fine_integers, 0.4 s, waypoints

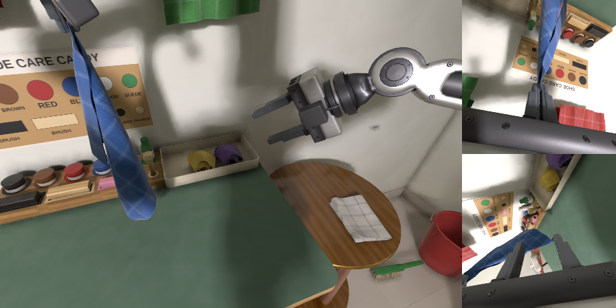R 487 -149 1046, 42 70 -57, -29 -49 -82, 50. L 507 143 1227, 72 25 -64, -33 94 0, 2. Base. Head -10 37. Camera 126 -15 1264, 79 -14 -60, -17 -99 0
48712,-14915,104646,-21154,5850,-3041,4997,50675,14310,122729,-3820,22435,1775,189,0,0,0,-1730,6449

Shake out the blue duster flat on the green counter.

48714,-14925,104635,-21154,5850,-3041,4997,50671,14304,122731,-3808,22435,1781,294,0,5,0,-1728,6434
